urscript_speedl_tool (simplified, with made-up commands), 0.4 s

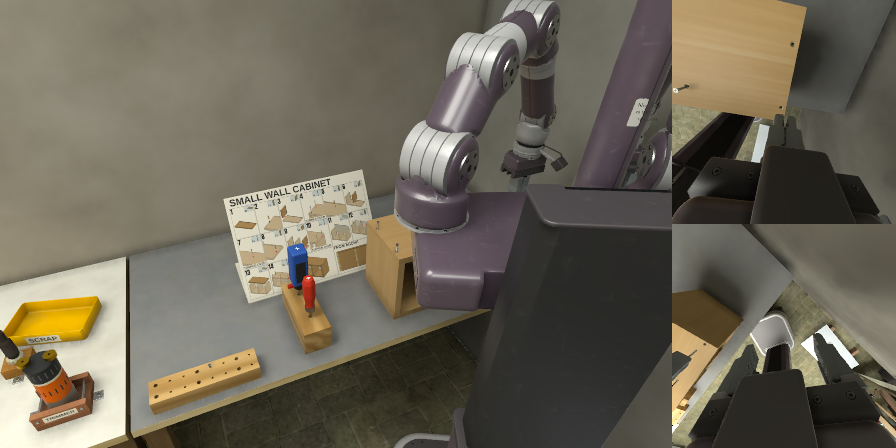R 653 537 897, 0 100 -1, 96 0 -29, 80. L 460 575 942, -1 100 1, 93 0 36, 6. Base. Camera 1659, -1 57 82, 100 2 0

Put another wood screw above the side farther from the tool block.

right: speedl(in_tool([0.000, 0.000, 0.000, 0.00, 0.00, 0.00]), a=5)
right: rq_move(37)
left: speedl(in_tool([-0.004, -0.004, 0.015, 0.00, 0.00, 0.00]), a=5)
left: rq_move(255)
set_base([0.000, 0.000, 0.000])
